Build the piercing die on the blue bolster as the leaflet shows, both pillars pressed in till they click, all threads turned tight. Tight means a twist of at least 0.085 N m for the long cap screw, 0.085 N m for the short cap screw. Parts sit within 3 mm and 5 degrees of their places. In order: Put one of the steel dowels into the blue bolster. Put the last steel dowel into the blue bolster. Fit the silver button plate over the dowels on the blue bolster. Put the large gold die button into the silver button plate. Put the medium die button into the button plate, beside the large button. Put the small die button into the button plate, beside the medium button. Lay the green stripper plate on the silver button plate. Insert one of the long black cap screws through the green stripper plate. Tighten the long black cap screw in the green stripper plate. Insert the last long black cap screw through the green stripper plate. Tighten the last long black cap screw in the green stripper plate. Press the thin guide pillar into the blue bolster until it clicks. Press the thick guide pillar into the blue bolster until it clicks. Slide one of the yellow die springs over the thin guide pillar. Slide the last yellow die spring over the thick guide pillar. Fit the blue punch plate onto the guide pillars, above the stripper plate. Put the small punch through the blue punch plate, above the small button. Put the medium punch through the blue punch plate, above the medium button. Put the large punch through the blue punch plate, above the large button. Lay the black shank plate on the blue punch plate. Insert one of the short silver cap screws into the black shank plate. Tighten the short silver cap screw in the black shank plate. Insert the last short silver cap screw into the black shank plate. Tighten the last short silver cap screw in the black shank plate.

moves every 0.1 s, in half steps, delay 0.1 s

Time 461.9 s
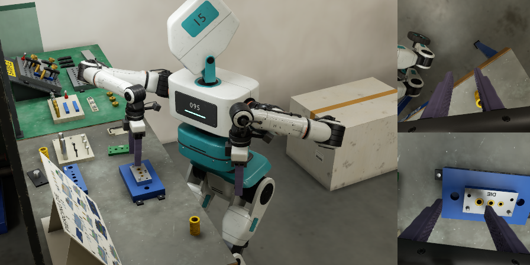C530 R432764658493600497532499405080e388699713 L526744578500600500489500401039e596701592

R461500589507508486500
R460500590506508484500
R460502590506508484500e508532623
R460502590506508484500
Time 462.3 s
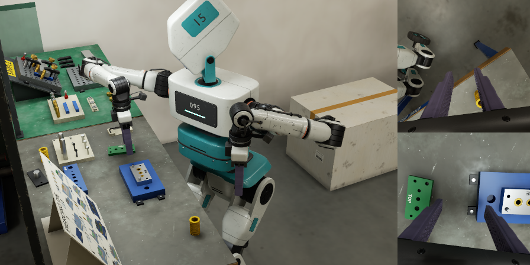C530 R424764677505600500525499403080e384707739 L526744578500600500489500401039e596701592

R460504587506506484500
R463520581505506487500
R468536570505506489500
R478544546504504492500
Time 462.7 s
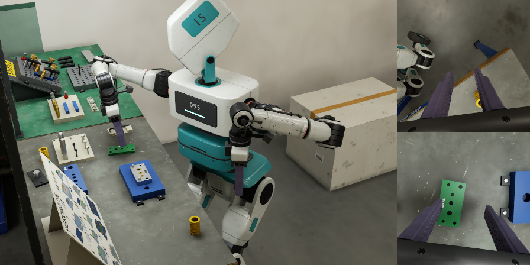C530 R416767695517599502520499402080e390715764 L526744578500600500489500401039e596701592

R489540519
R496524505
hold
hold
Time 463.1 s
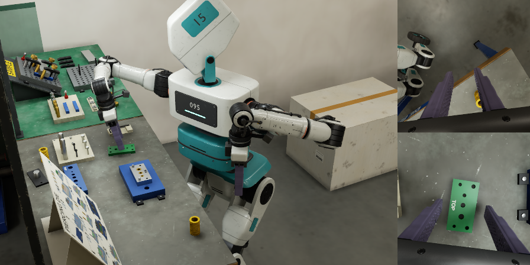C530 R413774700520598503519500402080e394719771 L526744578500600500489500401039e596701592

hold
R497516499
R497534499
R500538500
R500532500
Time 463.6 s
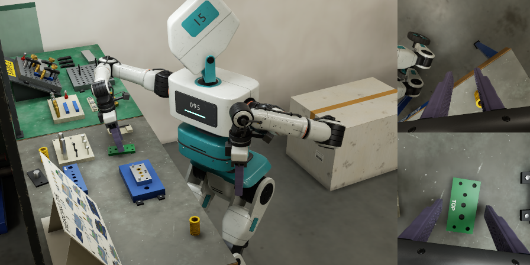C530 R413777700519598504519500402080e394720771 L526744578500600500489500401039e596701592

R500520500
hold
hold
R500500500500500500460
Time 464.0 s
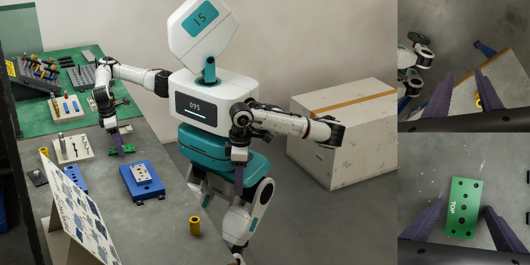C530 R413782700519598504519500402080e395720772 L526744578500600500489500401039e596701592

R500500500500500500460
R500500500500500500460
hold
R500500500500500500460
R500500500500500500490
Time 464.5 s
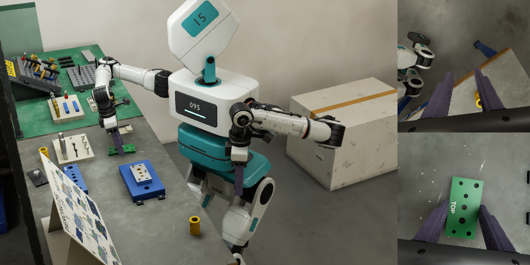C530 R413782700519598504519500402056e395720772 L526744578500600500489500401039e596701592

R500500500500500500490
R500500500500500500490
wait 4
R500494500
R501484497500502500500
R505456487500508500500
R513434472500518500500
R525432447500536500500
